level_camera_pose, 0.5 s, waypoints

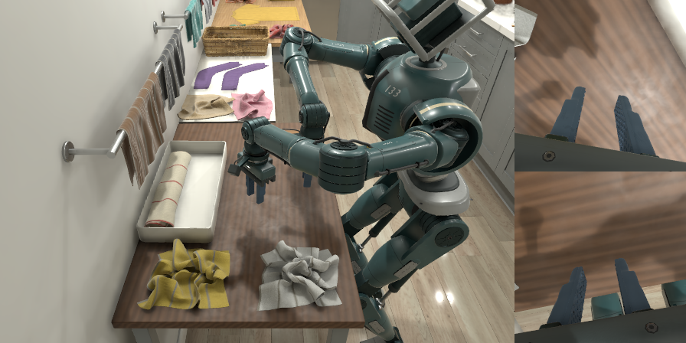R 134 708 893, -2 100 0, 2 1 100, 33. L -16 709 822, -4 100 -1, -60 -1 80, 33. Base. Camera 819, -1 61 80, 100 2 0
R534677473498600500502501600033 L496677456496600499440499580033 B500500500

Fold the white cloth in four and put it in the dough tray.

R543681458499600499468500595033 L503682455500600498448501586033
